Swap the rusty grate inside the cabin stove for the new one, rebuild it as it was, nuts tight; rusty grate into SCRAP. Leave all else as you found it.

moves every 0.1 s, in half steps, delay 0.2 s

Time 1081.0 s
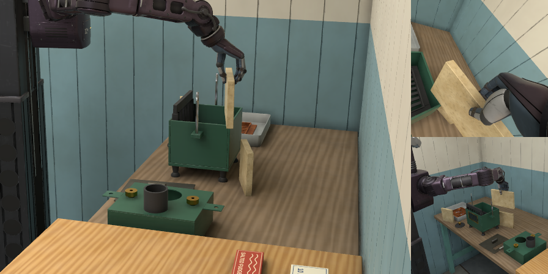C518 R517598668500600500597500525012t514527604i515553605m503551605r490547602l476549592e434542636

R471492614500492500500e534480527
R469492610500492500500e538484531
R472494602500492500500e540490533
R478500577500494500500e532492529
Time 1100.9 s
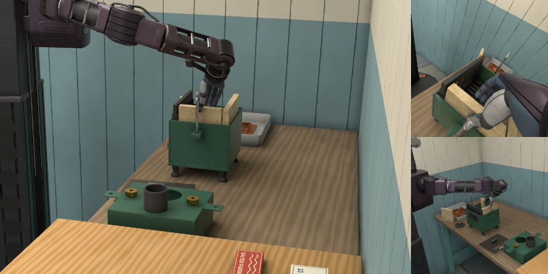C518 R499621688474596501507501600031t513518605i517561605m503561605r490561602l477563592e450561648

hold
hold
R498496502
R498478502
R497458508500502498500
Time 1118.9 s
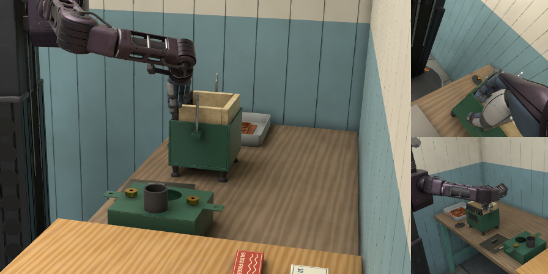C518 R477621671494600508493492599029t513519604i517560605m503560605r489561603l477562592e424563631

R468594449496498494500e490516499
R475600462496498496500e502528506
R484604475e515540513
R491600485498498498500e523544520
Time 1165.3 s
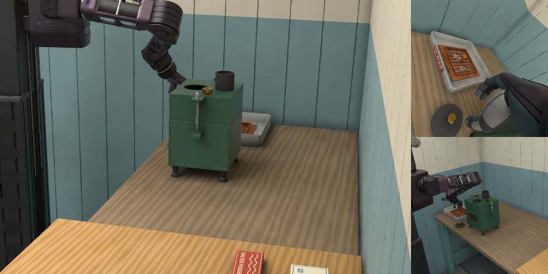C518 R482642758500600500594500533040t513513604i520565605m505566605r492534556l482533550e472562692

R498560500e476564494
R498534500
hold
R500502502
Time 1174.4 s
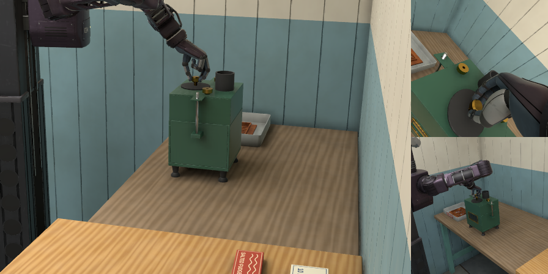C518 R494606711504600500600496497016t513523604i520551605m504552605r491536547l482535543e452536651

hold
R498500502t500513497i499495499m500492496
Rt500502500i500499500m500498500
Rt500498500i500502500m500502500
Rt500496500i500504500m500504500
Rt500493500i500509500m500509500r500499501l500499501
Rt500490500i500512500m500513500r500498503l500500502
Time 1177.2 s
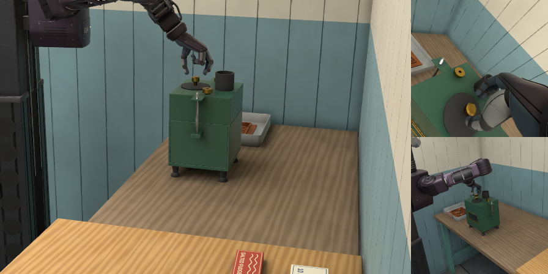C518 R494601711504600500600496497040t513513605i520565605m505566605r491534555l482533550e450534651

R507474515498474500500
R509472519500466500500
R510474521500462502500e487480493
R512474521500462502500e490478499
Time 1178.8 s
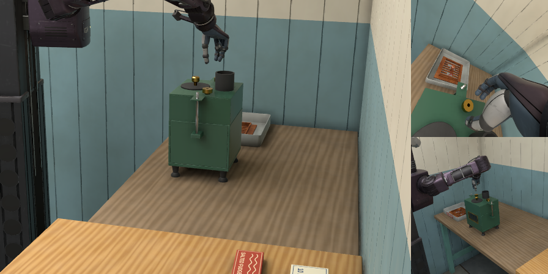C518 R507595724501600500560499580040t513513605i520565605m505566605r491534555l482533550e453531655

R517520513500472500500
R509520511500480500500e515522515
R504512506e507508509
hold
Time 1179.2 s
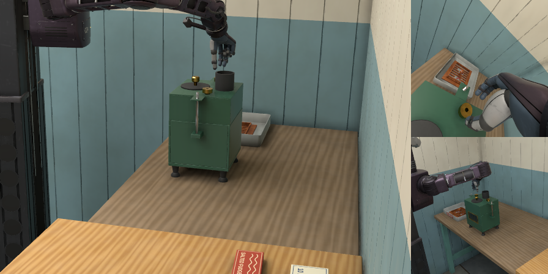C518 R512599727500600501541500591040t513513605i520565605m505566605r491534555l482533550e459540659

hold
hold
hold
R498518502
R496538502
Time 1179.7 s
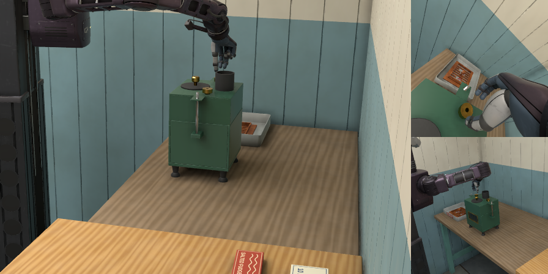C518 R512601728500600501539500592040t513513605i520565605m505566605r491534555l482533550e460541660

R496548502
R498542502
R498526502
hold
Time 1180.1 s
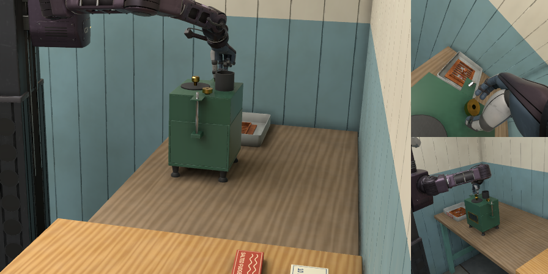C518 R512608727500600501539499592040t513513605i520565605m505566605r491534555l482533550e460544660

hold
Rt500505500i500495500m500495500
hold
Rt500505500i500495500
Rt500505500i500495500m500496500
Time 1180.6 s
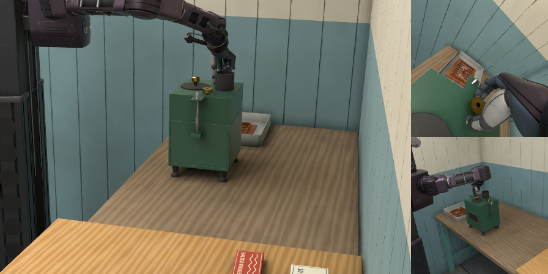C518 R512610727500600501539500592038t513514605i520564605m505564605r491534555l482533550e461546660

Rt500504500i500496500m500496500
Rt500504500i500495500m500496500
Rt500499500i500498500m500500501
Rt500505499m500499500
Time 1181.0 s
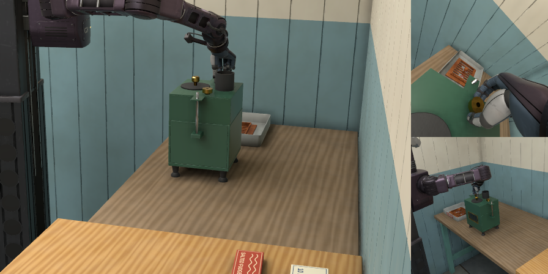C518 R512610727500600501539500592027t513519605i520558605m505559605r491534555l482533550e460546660

Rt501510498i500497499m500497499r500500498l500500498
hold
Rt501507498r500500498
Rt501507498r500500498l501500498
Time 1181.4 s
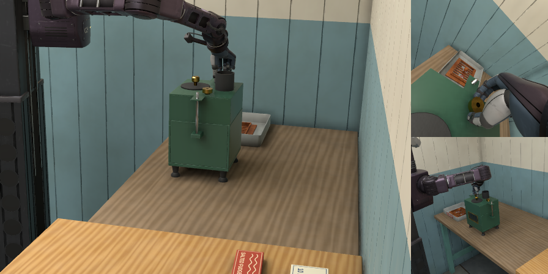C518 R512610727500600501539500592026t512520605i520557606m505558606r491534555l482533550e460546660

Ri499496499m500496498r500500498
Rt500508498r500500498l501500498
Rr500500498l500500498
Rr500500498
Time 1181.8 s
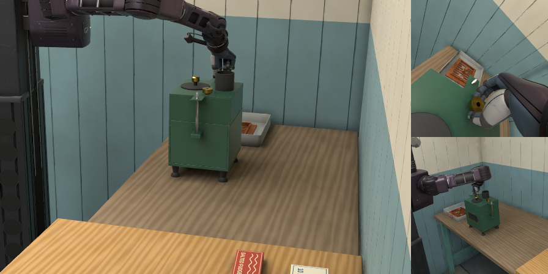C518 R512610727500600501539500592024t513521604i520557605m506558605r491534552l483533547e460546660

R498490504t501509498r500500498l500500498
R498476504r500501498l500501498
R501464514r500501498
R505460535i499495499
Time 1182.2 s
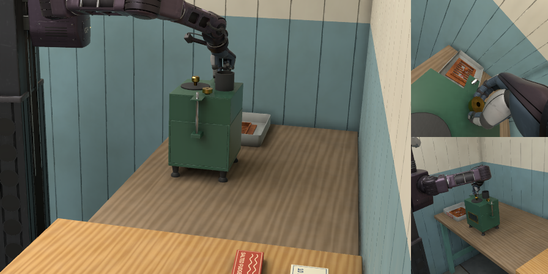C518 R512610727500600501539500592024t512521604i520557605m506558605r492534550l482533545e460546660

R502462554498498500500t501510498r500501499l500501499e517472535
R491462560t501511498m499495499r500501499e515462537
R484470551
R483482535r500501499l500501500
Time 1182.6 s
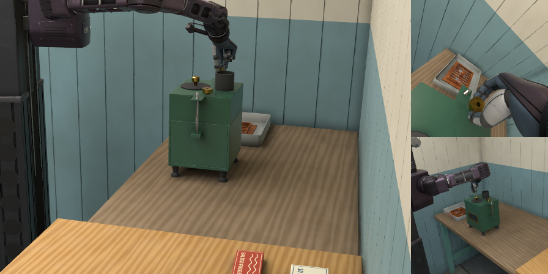C518 R513603733500600500538500592024t513521604i520557605m506558605r492535548l482534543e462542664

R488496519i500494498
hold
hold
hold
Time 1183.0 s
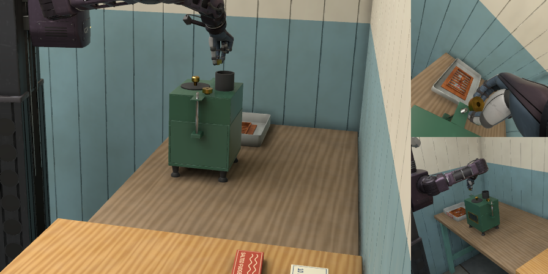C518 R510599741500600500538500592024t513521604i520557605m505558605r492536547l482535543e464537668

hold
R498514502
R500528502
R500530502
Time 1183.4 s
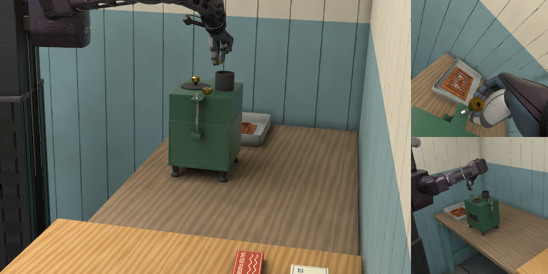C518 R510599741500600500538500592023t513521604i520557605m505558605r492536547l482535543e464537668

R500522502
R498516502
R498512504
hold
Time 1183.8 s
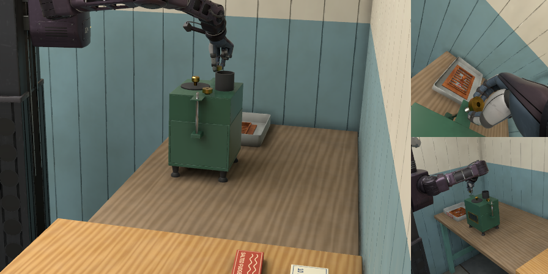C518 R510604741500600500538500592023t513521604i520557605m505558605r492536547l482535543e465540669

R498502502
hold
hold
hold
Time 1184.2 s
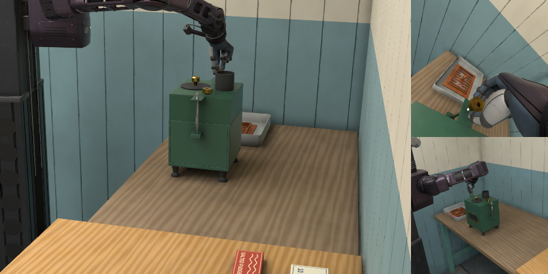C518 R510606741500600500538500592023t513521604i520557605m505558605r492536547l482535543e465541669

hold
R498504502
R498510502
R498512502
R498512502
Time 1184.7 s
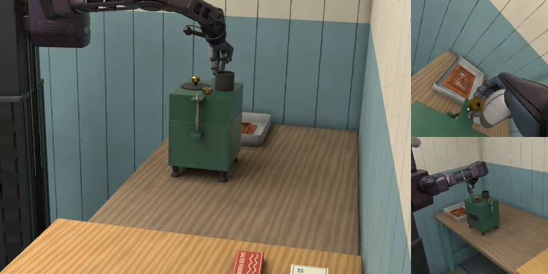C518 R510607741500600500538500592023t513521604i520557605m505558605r492536547l482535543e465542669

hold
hold
hold
R496500502500502500500
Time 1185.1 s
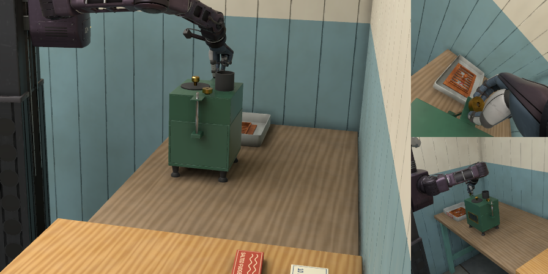C518 R510609741500600500538500592023t512521604i520557605m505558605r492536547l482535543e465543669

R496500502500510500500
R498498502500520500500
R498498504500536500500e500446522
R498500502500550500500e500442526
R496500502498560500500e499476510
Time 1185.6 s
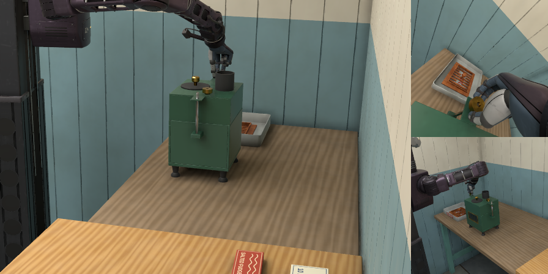C518 R510609741500600500544500590023t512522604i520557605m505558605r492536547l482535543e465541669

R496500502500574500500i498494499m501496499
R498500502500586500500
R498498502500590498500t504510497m501494498
R498498502500584498500
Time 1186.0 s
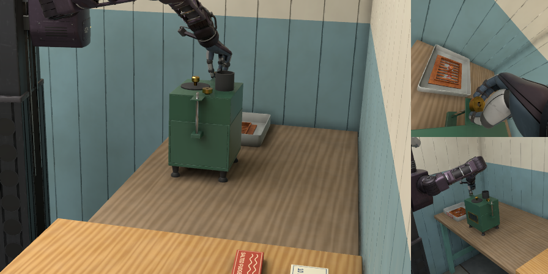C518 R510609741500600499576501565023t511522604i520557605m505559605r492536547l482535543e465535672

R498498502500564498500
R498498502500540500500
R498498502500518500500
hold
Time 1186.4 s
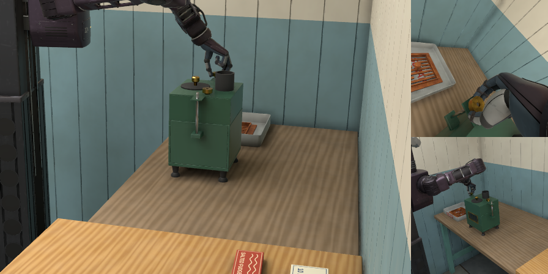C518 R510609741501600500599499516024t512522604i520557605m506558605r492536547l482535543e468538677

R498498502500502500500
hold
Rt502510498m500496499
Rt501505499i499497499m500498499
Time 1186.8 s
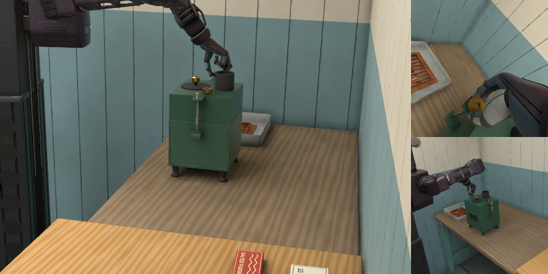C518 R510609741501600500600499508024t513522604i520557605m506558605r492536547l482535543e468539678

Rt500499500i500501500m500501500
Rt500498500i500503500m500502500
Rt500496500i500504500m500504500
Rt500493500i500507500m500507500r500499502l500499502
Rr500498503l500498503
R498500502m500503500r500498506l501498505
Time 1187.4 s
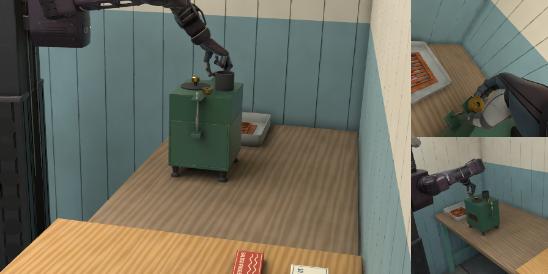C518 R510609741500600500600500507029t512519604i520560605m506560605r492536547l482535543e468539678

Rl500500503
Rl500500503
Rr500500502l500499502
Rr500500502l501499502
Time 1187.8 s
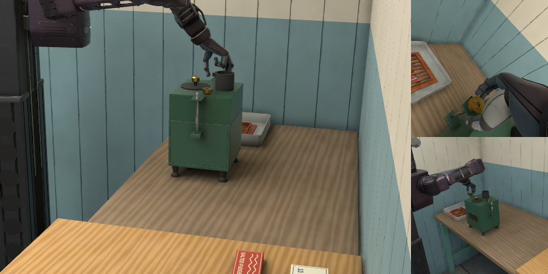C518 R510609741500600500600500507040t512513604i520566605m506566605r492534553l482534548e468539678

R502498502
R504496500
R508494499
hold
hold
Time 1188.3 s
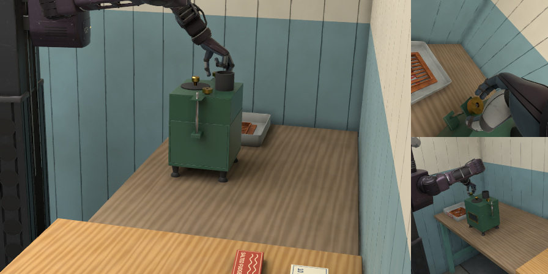C518 R511609741500600500600500507040t512513604i520566605m506566605r492534555l482533550e468539678

R500498502
hold
hold
R511500519
R526500532
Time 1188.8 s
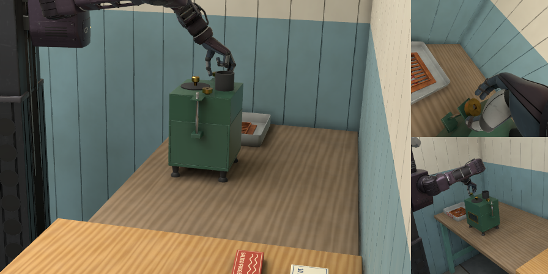C518 R512608740500600500600500507040t512513604i520566605m506566605r492534555l482533550e468539678

R534500533e511500539
R535498519t502507500
R534498501t501510500
R529500484t499511500
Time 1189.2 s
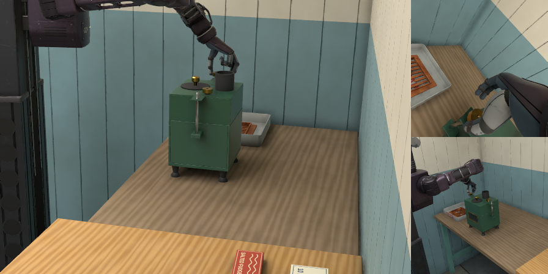C518 R516608744500600500600500508048t512505604i520566605m506566605r492534555l482533550e470539683

R520500473t497510500
R507500466t495507500
R490500469t495503500
R478500476t496499500
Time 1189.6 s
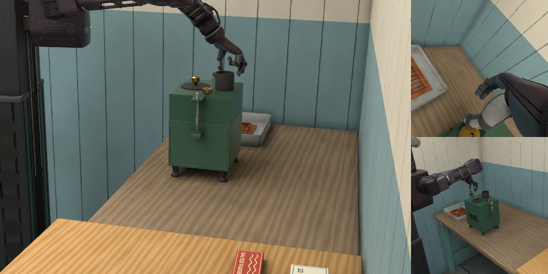C518 R522608743500600500600500507037t516516604i520566605m506566605r492534555l482533550e470540684

R471500490t497496500
R468500502t499493500
R471500518t501491501
R476498528t503489501
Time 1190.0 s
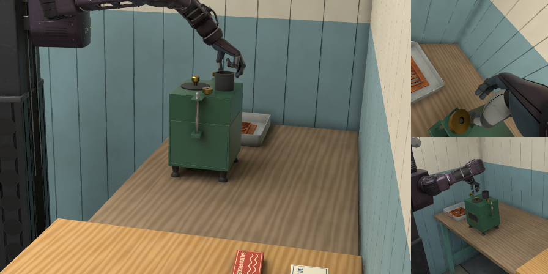C518 R520608738501600500600499507032t511522604i520566605m506566605r492534555l482533550e468539678

R489500537t506491501
R503500540t509493501
R517498533t512500501e508498529
R529498520500500500500t511507501e506498525
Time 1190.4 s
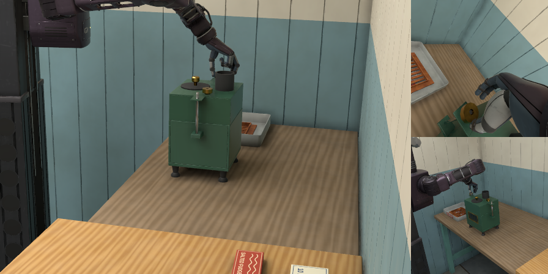C518 R515609740500600500600500507041t504512604i520566605m506566605r492534555l482533550e469540680

R534500501t506510500
R527500486t501509500
R516498475t499507499
R504498470t495505500
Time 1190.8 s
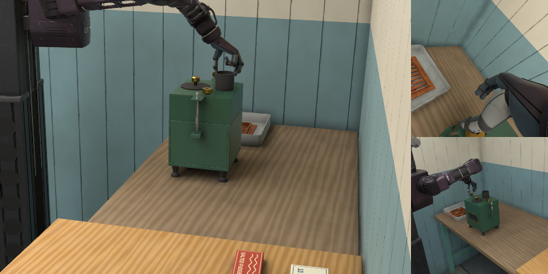C518 R519609745500600500600500508045t518509605i520566605m506566605r492534555l482533550e470540685

R490500471t494502500
R478502476t492499500
R469502488t492495500
R464502499t493491501
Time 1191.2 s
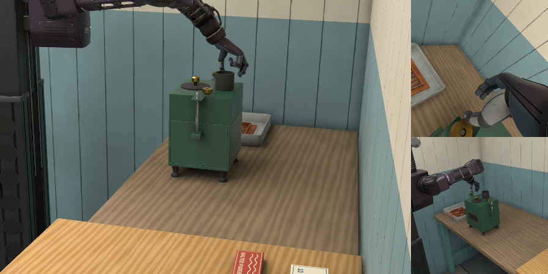C518 R522608740500600500600500507034t519520604i520566605m506566605r492534555l482533550e469540681

R467500517t496488501
R474500530t500486502
R487500537t504488501e508496527
R501500540t509492501
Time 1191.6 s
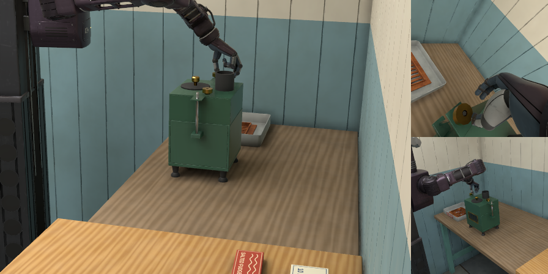C518 R516609738500600500600500507034t507519603i520566605m506566605r492534555l482533550e468540678

R517498533t511499501
R528498522t511506501
R532500502t508510501
R529500488t503513500
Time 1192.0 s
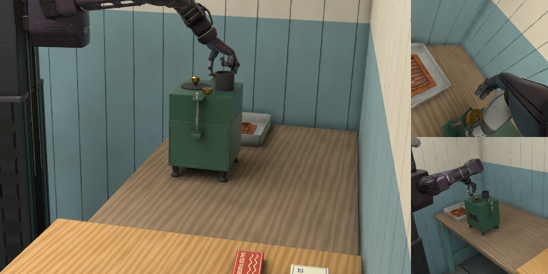C518 R516609744500600500600500508053t509501604i520566605m506566605r492534555l482533550e470540683

R518500475t499511500
R504500470t495508500
R490500469t493504500
R478500474t492500500
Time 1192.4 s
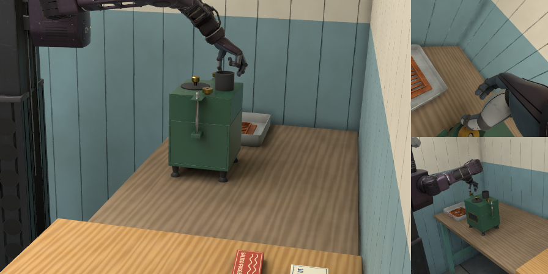C518 R522609743500600500600500508041t521513604i520566605m506566605r492534555l482533550e470541683

R469500488t492496500e493490483
R464502501t494493500
R467502517t497490501
R472502528t501488501
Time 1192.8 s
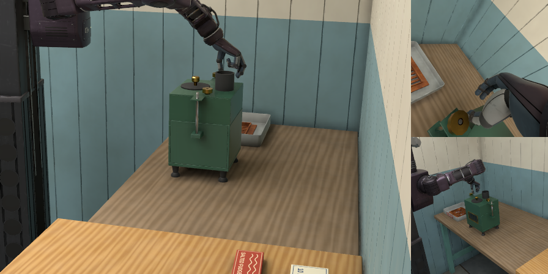C518 R519609738500600500600500507031t513523603i520566605m506566605r492534555l482533550e468540678

R474500528t504489501
R474500522t507492501
R481498513t509497501
Rt505502500
